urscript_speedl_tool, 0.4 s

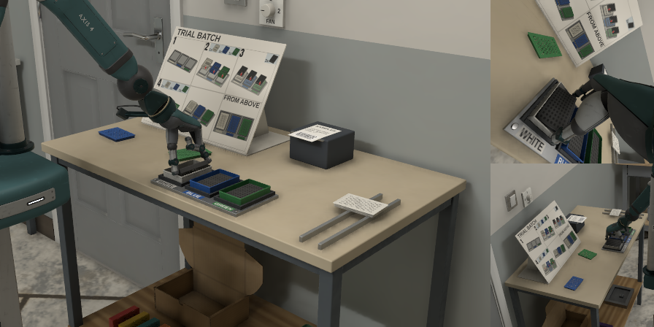R -121 537 1429, 21 96 -18, 68 -1 73, 61, tips 15 -5 124, 15 96 127, 6 45 63. Base. Camera 581, 0 35 94, 100 0 0

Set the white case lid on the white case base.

speedl(in_tool([0.000, 0.000, 0.000, 0.00, 0.00, 0.00]), a=5)
rq_move(81)
set_thumb([0.000, -0.011, -0.003])
set_index([0.000, 0.006, -0.001])
set_middle([0.000, 0.000, 0.012])
set_base([0.000, 0.000, 0.000])
